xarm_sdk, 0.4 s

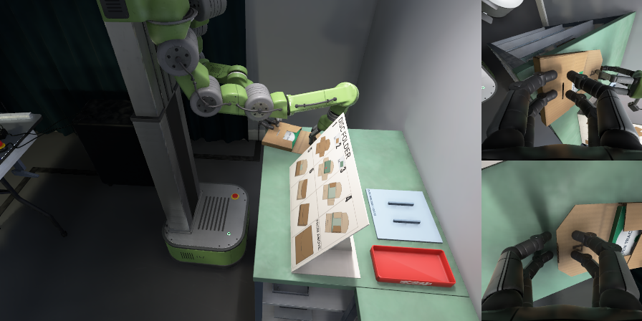R 544 -45 840, -19 6 -98, -94 27 20, 30, tips 18 -23 147, 18 23 147, -18 23 146, -18 -23 147. L 358 56 862, 65 -19 -74, 71 -21 67, 14, tips 18 15 147, 18 -15 147, -18 -15 147, -18 15 147. Base. Camera 370 -1000 1677, -11 70 -70, 99 12 -4
right.set_servo_cartesian([544.4, -44.7, 839.7, 168.3, 0.1, -106.1])
right.set_gripper_position(203)
right.move_thumb(18.5, -22.8, 146.5)
right.move_index(18.4, 23.4, 146.6)
right.move_middle(-18.4, 22.9, 146.2)
right.move_ring(-18.4, -22.6, 146.5)
left.set_servo_cartesian([358.0, 56.0, 862.5, 137.7, 0.1, 73.4])
left.set_gripper_position(92)
left.move_thumb(18.2, 14.8, 146.7)
left.move_index(18.4, -14.8, 146.8)
left.move_middle(-18.4, -14.7, 147.0)
left.move_ring(-18.4, 14.7, 146.8)
base.move(0.0, 0.0, 0.0)

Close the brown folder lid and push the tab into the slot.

right.set_servo_cartesian([539.3, -45.3, 839.3, 168.3, 0.1, -106.1])
right.set_gripper_position(200)
right.move_thumb(18.5, -23.0, 146.6)
right.move_index(18.4, 23.2, 146.6)
right.move_middle(-18.4, 22.6, 146.5)
right.move_ring(-18.4, -21.9, 146.7)
left.set_servo_cartesian([357.9, 56.6, 855.8, 137.9, -0.1, 73.6])
left.set_gripper_position(162)
left.move_thumb(18.2, 14.6, 147.2)
left.move_index(18.4, -25.8, 149.0)
left.move_middle(-18.4, -26.1, 150.6)
left.move_ring(-18.4, 15.0, 146.9)
